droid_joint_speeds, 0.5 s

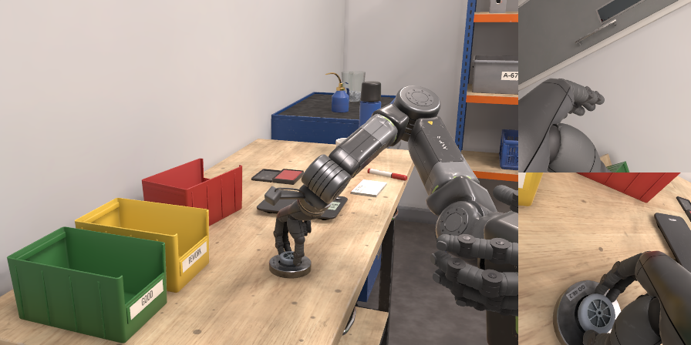R joints 42 124 -33 136 -101 89 -60, 271 -505 35, 2 0 -100, 0 -100 0, 40, tips 15 18 125, 24 73 126, 6 74 125, -10 43 56, -22 42 51. L joints 85 32 -12 144 54 -97 146, 386 102 352, 40 -91 13, -91 -38 17, 96, tips 15 12 123, 21 -106 124, 4 -106 125, -13 -107 122, -28 -104 102. Torso joints 182. Camera 756 451 545, -38 -88 -29, -92 40 -1

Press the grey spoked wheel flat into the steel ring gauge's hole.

[0.00, -0.01, -0.02, 0.01, -0.02, -0.01, 0.01, 0.73, 0.002, 0.000, -0.002, 0.000, 0.000, 0.000, -0.002, 0.002, 0.002, 0.000, 0.000, 0.000, 0.000, 0.000, 0.000, 0.00, 0.00, 0.00, 0.00, 0.00, 0.00, 0.00, 0.00, 0.000, 0.000, 0.000, 0.000, 0.000, 0.000, 0.000, 0.000, 0.000, 0.000, 0.000, 0.000, 0.000, 0.000, 0.000, 0.000]
